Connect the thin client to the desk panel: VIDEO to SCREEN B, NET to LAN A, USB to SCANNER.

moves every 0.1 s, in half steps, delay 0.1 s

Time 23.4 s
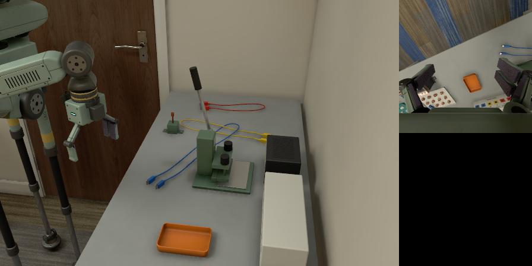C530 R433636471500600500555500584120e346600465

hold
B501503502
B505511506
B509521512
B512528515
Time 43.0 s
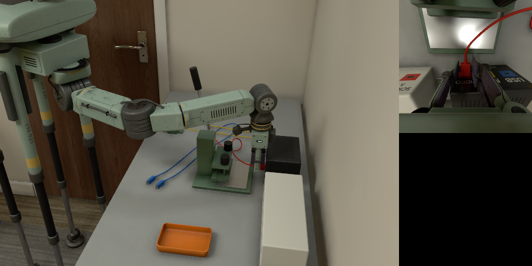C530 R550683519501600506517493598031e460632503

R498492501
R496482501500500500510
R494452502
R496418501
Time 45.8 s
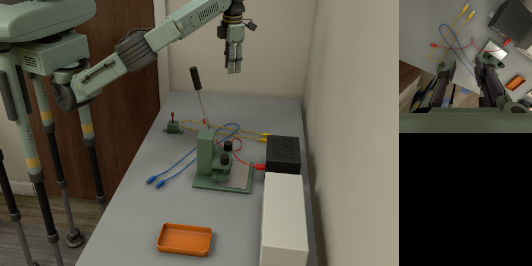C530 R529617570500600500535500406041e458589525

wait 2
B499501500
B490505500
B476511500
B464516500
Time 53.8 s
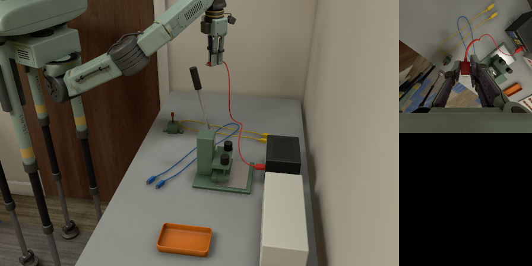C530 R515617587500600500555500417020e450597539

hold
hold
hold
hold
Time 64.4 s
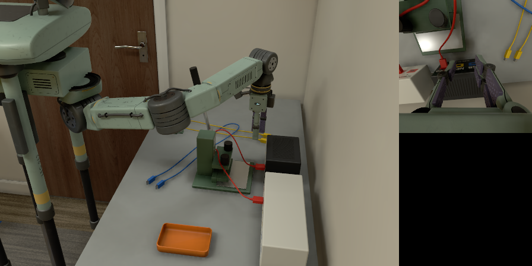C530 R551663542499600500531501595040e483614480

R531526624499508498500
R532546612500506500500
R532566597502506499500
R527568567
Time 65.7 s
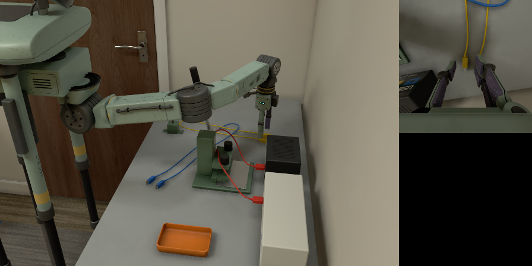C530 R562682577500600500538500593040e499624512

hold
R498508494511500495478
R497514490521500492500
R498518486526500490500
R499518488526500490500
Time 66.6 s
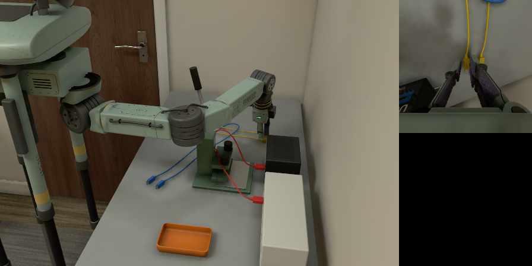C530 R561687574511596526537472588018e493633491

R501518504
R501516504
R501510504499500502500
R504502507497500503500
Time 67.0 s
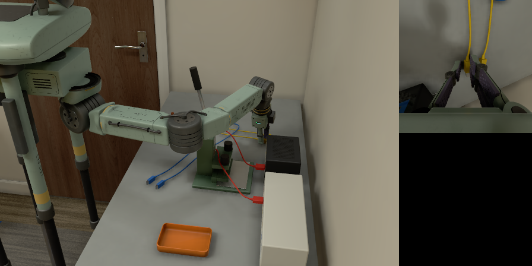C530 R561691574512595528536469588018e493635490

R505504511494500502500
R505504511492500502500
R505506509493500504500
R505508509493500504500
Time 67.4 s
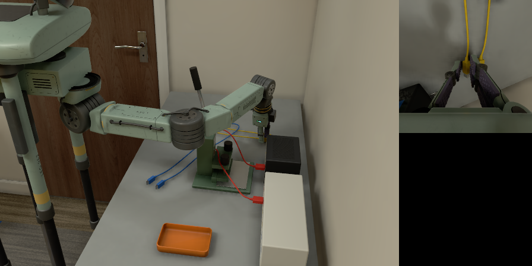C530 R562691576511596525537472589018e494634494

R502508508487500506500
R502506506479500508500
R502502506476500509500
R501502504477500508500
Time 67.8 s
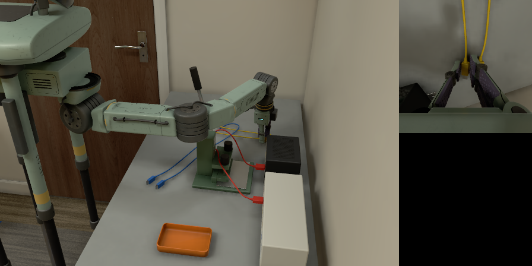C530 R563693577506599516538483591018e497632502

R501504504479500508500
R501504502485500506482
R501502502490500503500
R500500500
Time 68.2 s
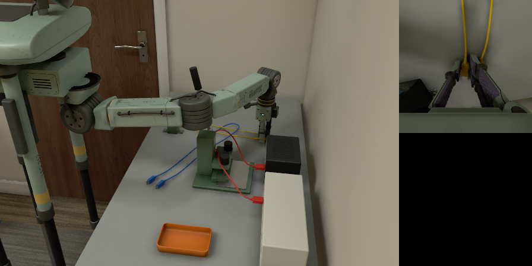C530 R563693578500600502538498592018e500630513

hold
hold
hold
hold
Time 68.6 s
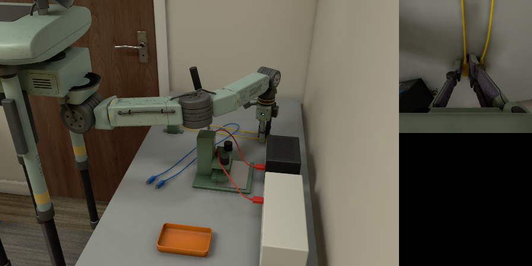C530 R563693578500600500538500592014e500630514

hold
R498490499
R497476497
R493444490
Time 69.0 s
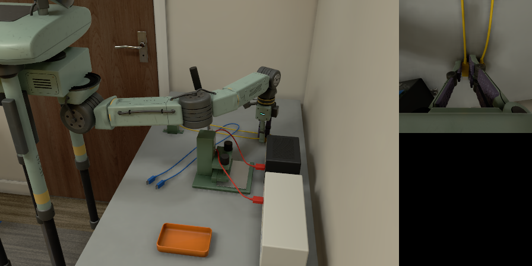C530 R563693578500600500538500592014e500629513

R489416482500498500500
R483398469500494500500
R477398455501490502500
R465418429501488502500
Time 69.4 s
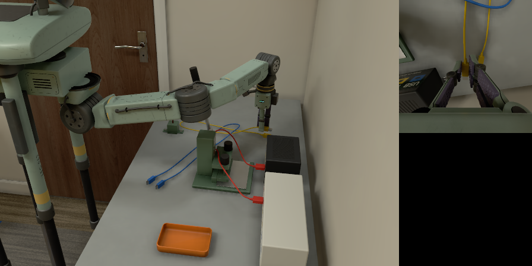C530 R561676574501600500536500593014e498621509

R454444405499486502500
R450472389499484502500
R449494386499484502500
R450514389501486502500
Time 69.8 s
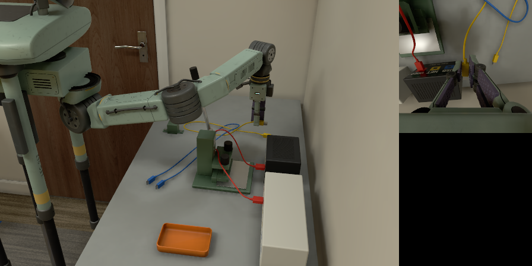C530 R552663556501600500526500596014e489614491

R453530395501488502500
R472558425501492502500
R490582459499494502500
R505580482
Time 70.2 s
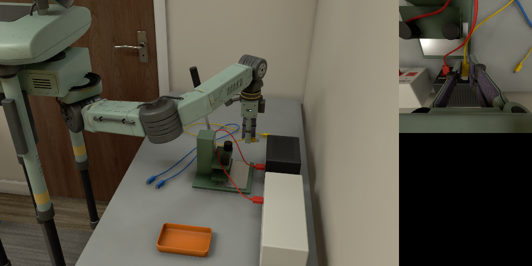C530 R543669535501600501518499598014e478618472

R512556492
R512528497
R510514499
hold
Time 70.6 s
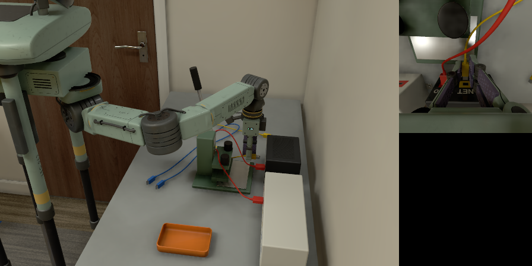C530 R544682532499600500517500599014e478624471

hold
R500500500
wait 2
R502500499
R508500500
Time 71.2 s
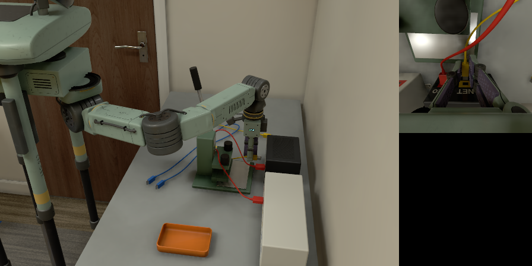C530 R545683532500600500517500599014e479624471

R510500499
R510500499
R510500497
R510500497
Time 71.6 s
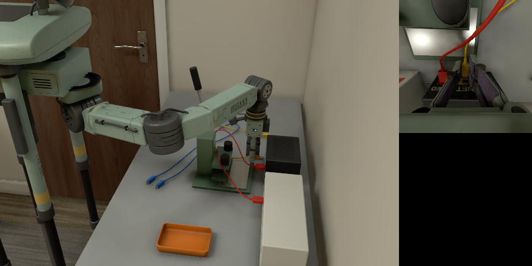C530 R547682532500600500517500599014e480624472

R510500499
R510500499
R510500497
R510498497
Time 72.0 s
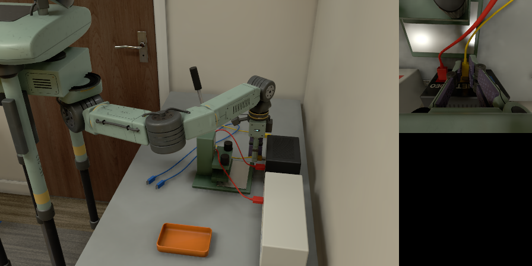C530 R549683532499600500517500599014e481625473

R512498499
R514500498
R514500498
R516500498
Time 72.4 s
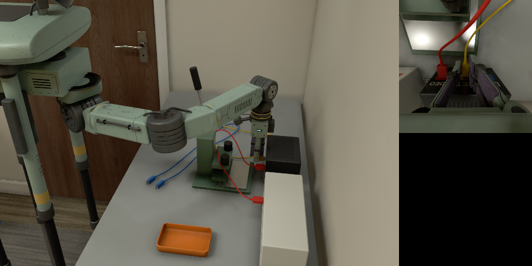C530 R551683531498600500517501599014e482625474

R520500496
R522500496
hold
R514500498
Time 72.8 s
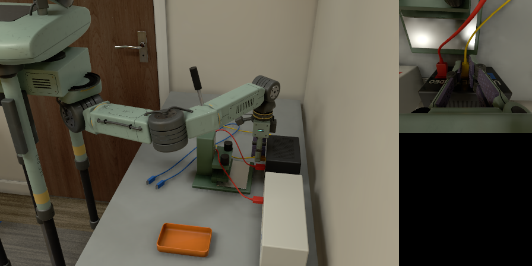C530 R552683531498600500516501599014e482625475

R510500499
R504500499
R500498500
R496498501
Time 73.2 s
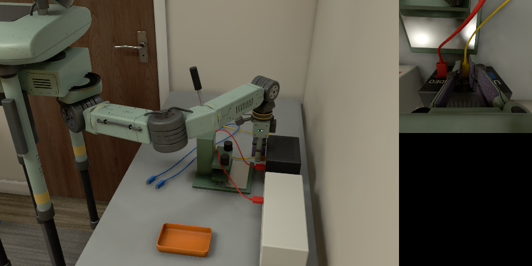C530 R552683531499600500517501599014e482625475

hold
R496498501
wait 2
R500500500
hold
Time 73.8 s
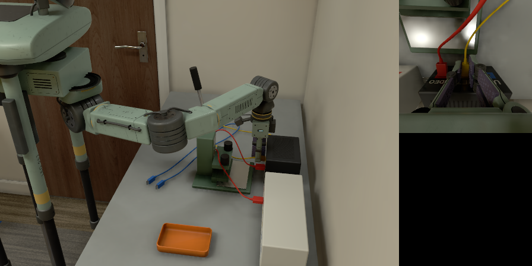C530 R552683531500600500517500599014e482625474

hold
hold
R498500501500500500510
hold
hold
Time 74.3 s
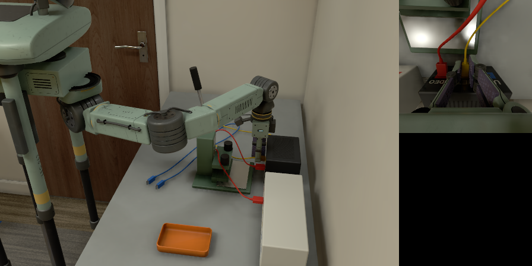C530 R552683531500600500517500599016e482625474

hold
R498496501
R494484500
R490466509502502499516
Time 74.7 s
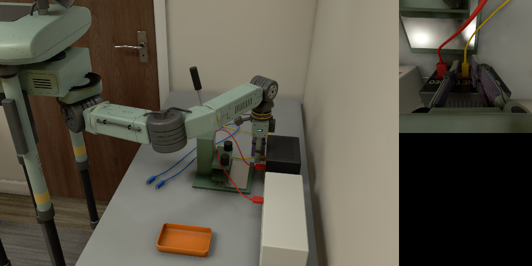C530 R551682531500600500517500599024e482625474

R486438531504502499500
R489428563510506497500
R500450604522512496500
R518482630529516494500
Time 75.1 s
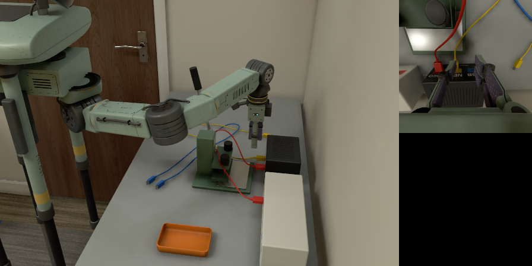C530 R549670541502600506520494598040e482620476

R536502635535520492500
R547516628537520490500
R550542611532518489500
R545560587524514491500
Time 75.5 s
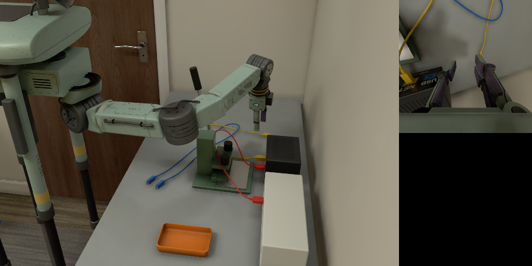C530 R557671569510595529532470590040e489625485

R533558557517508493500
R519544532509504495500
R511528516
R507516509
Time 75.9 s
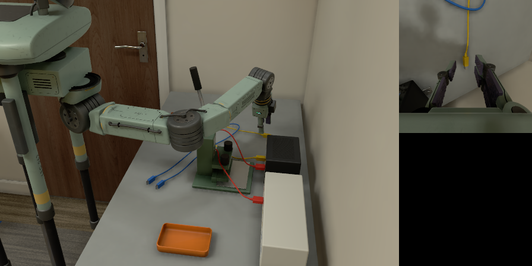C530 R563682580515592537536460584040e493634491

R503508503
hold
hold
hold
hold
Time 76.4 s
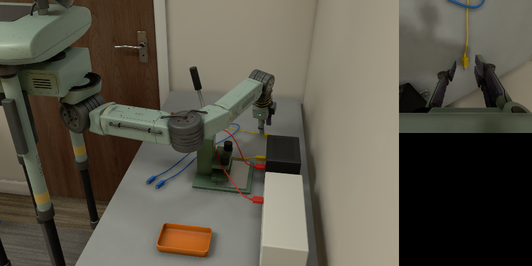C530 R563683581516591538536459584040e493635491

R502508501500500500478
R505518503
R505526505
R506526507500498500500
R504522507
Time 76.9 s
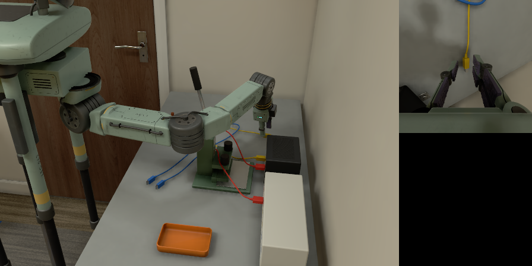C530 R564686581515591537536459584028e494637492

R504520507
R503518503
R501516502
R501510504498500501500
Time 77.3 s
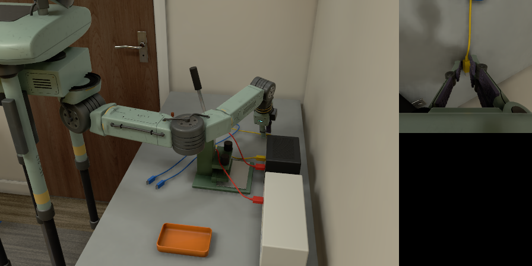C530 R565691583515591538535459585018e494639493

R502502508494500502500
R505504511490500503500
R506504513491500505500
R505506511493500504500
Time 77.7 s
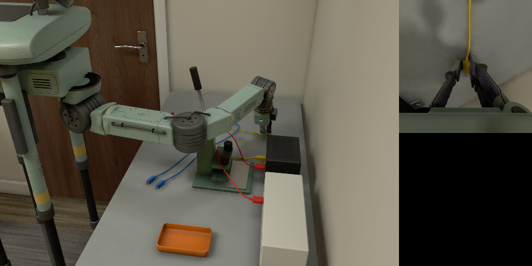C530 R566691584515593535535462586018e495638496

R503508510491500505500
R502508506481500507500
R503506503472500510500
R499502498474500510500
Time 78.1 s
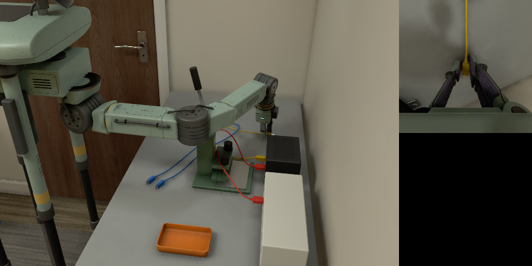C530 R566693586511596526537472589018e498636504

R495500489477500508500
R492502477481500507500
R489502474483500507500
R489502474487502506500
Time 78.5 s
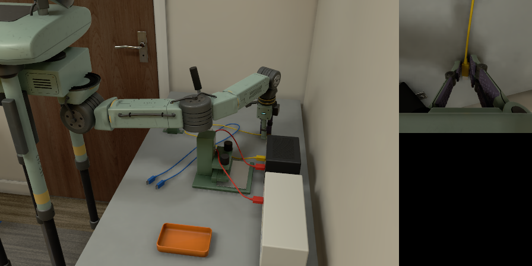C530 R565693584504599509538490592018e500632513

R490500478489500505500
R493502483490500503500
R495502491494500502500
hold
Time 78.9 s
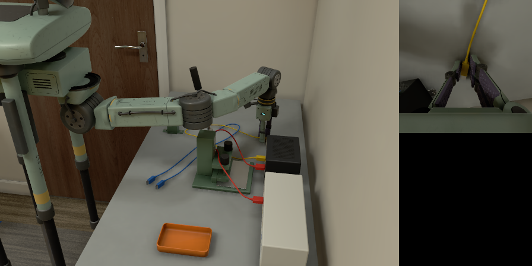C530 R564693579501600501538499592018e500631514

hold
R500500500500500500491
R500500500500500500491
R498500501500500500491
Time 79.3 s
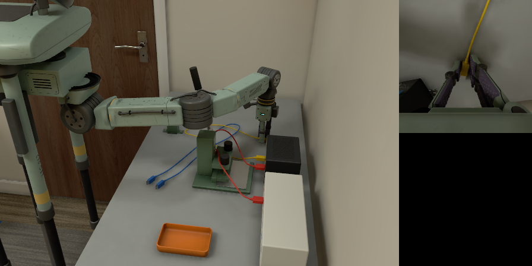C530 R563694578500600500538500592018e500630514

R498500501500500500485
hold
hold
hold
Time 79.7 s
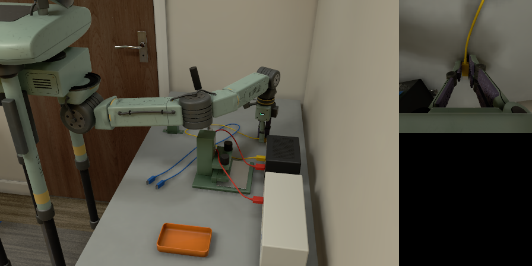C530 R563694578500600500538500592014e500630514

hold
R499490498
R499474496
R495440489
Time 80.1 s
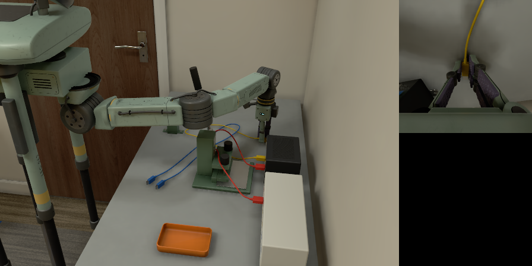C530 R563693578500600500538500592014e500630513

R491408482
R486388473500498500500
R482384459501496502500
R476400432501494502500
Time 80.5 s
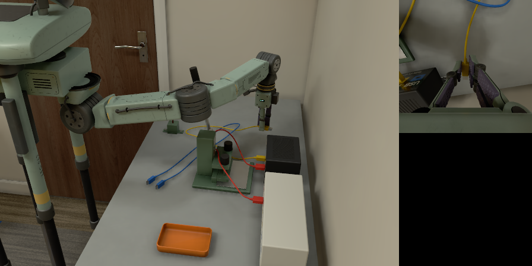C530 R561675575501600500538500593014e498621510

R471428406499494502500
R470460386499494502500
R468482374501494502500
R467496370500494500500
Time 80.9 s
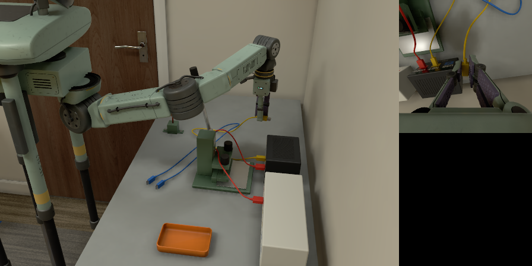C530 R555659556500600500534500594014e490613495

R465500371498492501500
R465502369499492502500
R463502369501492502500
R460504372501492502500
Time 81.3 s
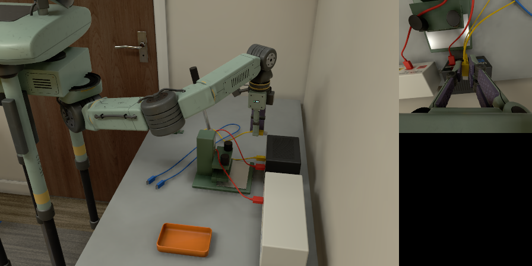C530 R548658529501600500528500596014e478613474

R459504377499492502500
R455506378498494501500
R450508377498494501500
R447508378500494500500
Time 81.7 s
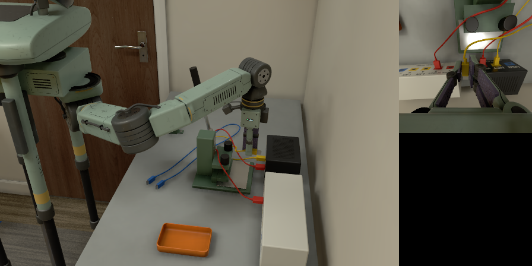C530 R539659502500600500523500597014e461615458

R447514380501494502500
R455536386499494502500
R471560404
R497582438498498501500
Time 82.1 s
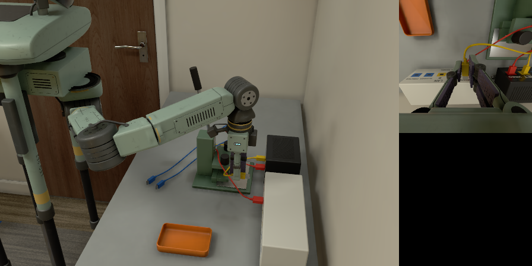C530 R528663476500600501518499598014e444620447

R519592472
R533576491498498501500
R536546496
R528520496
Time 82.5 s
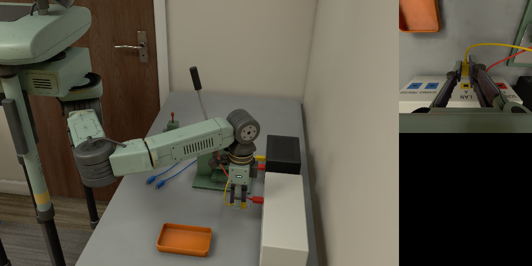C530 R530680467499600500517500599014e443629445

R518506497
R508500500
hold
R500500500
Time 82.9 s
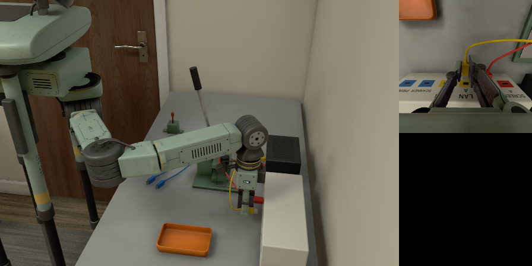C530 R534683466500600500517500599014e447630447

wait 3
R502500501
R506500500
R510500499
R512500499
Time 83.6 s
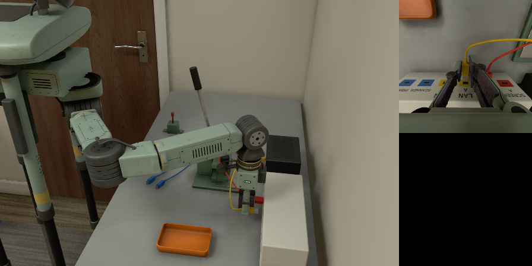C530 R535683466500600500517500599014e447630447

R510500499
R510500497
R510500497
R510500497
